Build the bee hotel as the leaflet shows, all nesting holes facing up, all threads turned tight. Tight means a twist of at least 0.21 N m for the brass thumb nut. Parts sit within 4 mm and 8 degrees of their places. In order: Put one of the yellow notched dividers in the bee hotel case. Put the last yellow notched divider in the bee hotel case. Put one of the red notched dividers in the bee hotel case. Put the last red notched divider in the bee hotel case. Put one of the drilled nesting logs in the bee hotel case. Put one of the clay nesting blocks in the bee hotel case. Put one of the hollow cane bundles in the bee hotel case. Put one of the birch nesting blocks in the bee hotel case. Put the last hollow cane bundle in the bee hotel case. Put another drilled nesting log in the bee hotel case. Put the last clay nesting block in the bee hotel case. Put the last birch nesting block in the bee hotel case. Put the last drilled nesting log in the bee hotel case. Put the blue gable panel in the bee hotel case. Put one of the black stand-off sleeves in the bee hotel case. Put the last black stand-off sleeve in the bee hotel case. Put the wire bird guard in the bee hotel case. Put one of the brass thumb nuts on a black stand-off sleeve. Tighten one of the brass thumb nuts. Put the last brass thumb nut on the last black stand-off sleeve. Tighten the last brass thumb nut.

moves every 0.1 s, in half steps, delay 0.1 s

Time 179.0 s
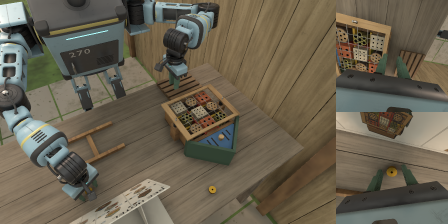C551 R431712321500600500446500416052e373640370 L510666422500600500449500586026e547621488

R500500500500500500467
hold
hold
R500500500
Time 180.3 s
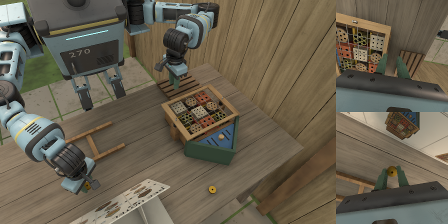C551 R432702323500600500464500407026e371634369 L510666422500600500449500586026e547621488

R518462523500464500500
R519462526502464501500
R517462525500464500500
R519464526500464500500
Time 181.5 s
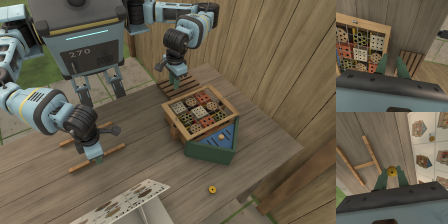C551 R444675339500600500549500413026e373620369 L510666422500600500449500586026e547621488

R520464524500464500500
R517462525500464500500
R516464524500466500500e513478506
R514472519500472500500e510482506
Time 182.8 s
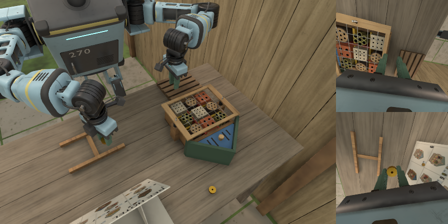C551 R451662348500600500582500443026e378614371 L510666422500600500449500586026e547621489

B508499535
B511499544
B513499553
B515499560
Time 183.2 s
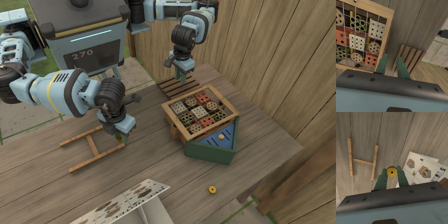C551 R467662351500600500588500452026e392614366 L518666430500600500440500580026e548621501

B516499567
B517499572
B518500575
B519500577
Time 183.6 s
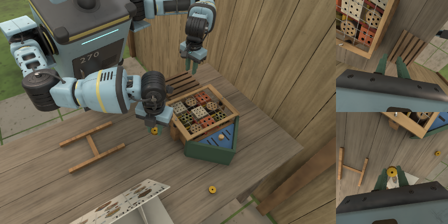C551 R497663360500600500595500470026e420614360 L531666448500600500426500567026e546621523

B520499578
B520499579
B519499577
B517499573
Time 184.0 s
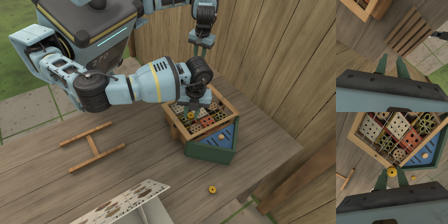C551 R530663379500600500600500494026e455614361 L542666473500600500412500547026e538621549

B516499568
B515500563
B514500556
B512499548
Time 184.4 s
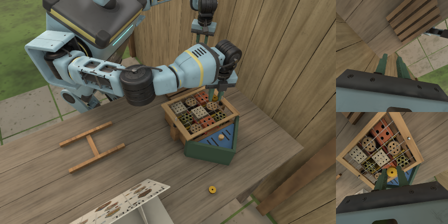C551 R551662399500600500599500513026e484614369 L545666494500600500404500530026e526621570

B510499539
B507499530
B504500520
B502500509
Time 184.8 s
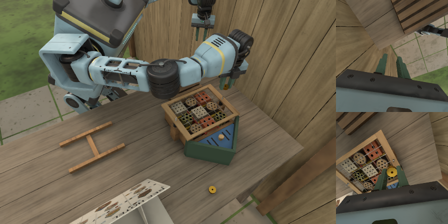C551 R565663418500600500596500527026e501614376 L546666510500600500401500515026e517621581

hold
hold
hold
hold
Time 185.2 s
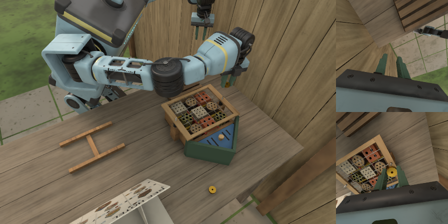C551 R567662420500600500596500529026e503614377 L546666512500600500401500514026e516621582

hold
R499510497
R498518492
R498520492500502500500
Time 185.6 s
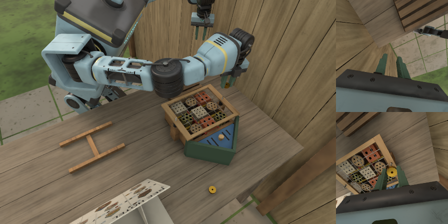C551 R566664419500600500596500529026e503614377 L546666512500600500401500514026e516621582

R499518494
R499514497
R499510497
R499508497
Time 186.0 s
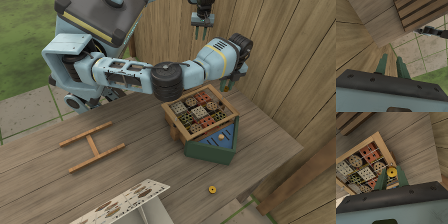C551 R566667418500600500596500528026e502617375 L546666512500600500401500514026e516621582

R499506497
R499504497
hold
R500502500
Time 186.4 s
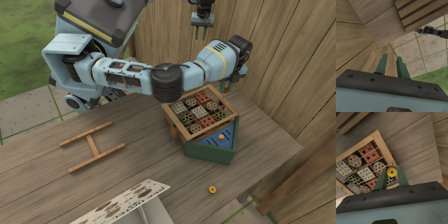C551 R566669418500600500596500528026e502617374 L546666512500600500401500514026e516621582

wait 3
R500502500
R500506500500502500500
R500510500
R500510500
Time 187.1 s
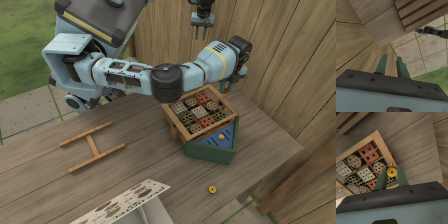C551 R566669418500600500596500527026e502618374 L546666512500600500401500514026e516621582

R500510500
R498510499
R498510499
R500510500
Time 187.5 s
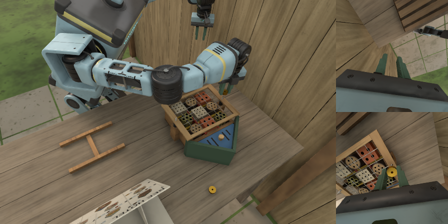C551 R566672418500600500596500527026e502619374 L546666512500600500401500514026e516621582

R500510500
R500510500
R500510500
R500510500
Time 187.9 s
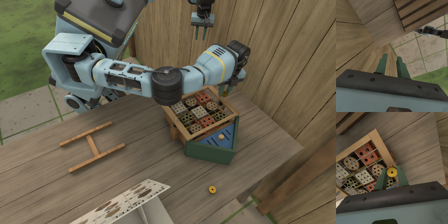C551 R566674418500600500596500527026e502620374 L546666512500600500401500514026e516621582

R500510500
R500508500
R500508500
R500508500
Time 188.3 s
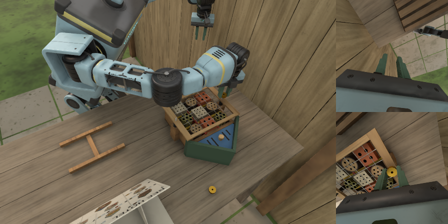C551 R566676418500600500596500527026e502622374 L546666512500600500401500514026e516621582

R500510500
R500508500
R500506500
hold
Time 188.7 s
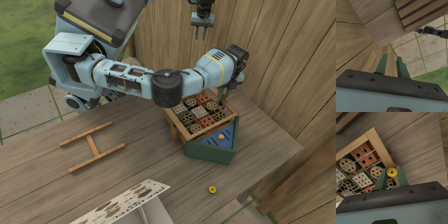C551 R566678418500600500596500527026e502623374 L546666512500600500401500514026e516621582

hold
hold
R500500500500544500500e500492500
R500500500500588500500
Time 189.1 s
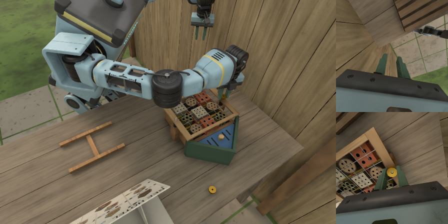C551 R566679418500600500596500527025e502623374 L546666512500600500401500514026e516621582

R500500500499604502500
R500500500499606502500e499498502
R500500500500606500500
R500500500500604500500e498494499
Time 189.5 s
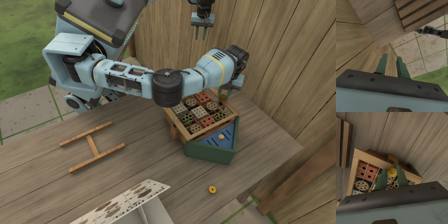C551 R566679418500600500590500456025e503622374 L546666512500600500401500514026e516621582

R500500500500604500500
R500500500500606500500
R500500500500606500500e501492503
R498500499500604500500
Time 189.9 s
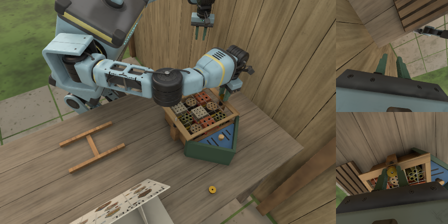C551 R566679417500600500532500405025e503622374 L546666512500600500401500514026e516621582

R497500501500604500500
R499500502500606500500
R499500502500606500500e498496499
R499500502500604500500
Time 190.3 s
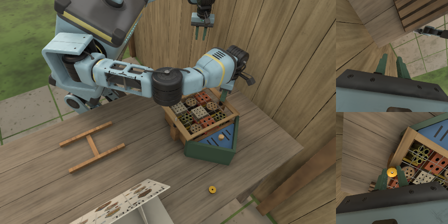C551 R566679417501600500464500407025e502621374 L546666512500600500401500514026e516621582

R499500502500604500500e498494499
R499500502500604500500
R499500502500606500500e501490503
R499500502500606500500
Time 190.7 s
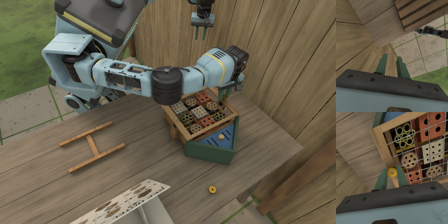C551 R566679417501600500408500460025e502620374 L546666512500600500401500514026e516621582

R499500502500604500500
R501500503500596500500
R501500503500562500500e501494503
hold
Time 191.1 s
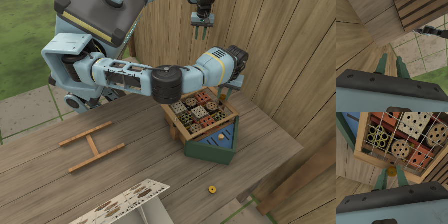C551 R566679417500600499410501544025e502619374 L546666512500600500401500514026e516621582

hold
R501500503500500500500
hold
hold
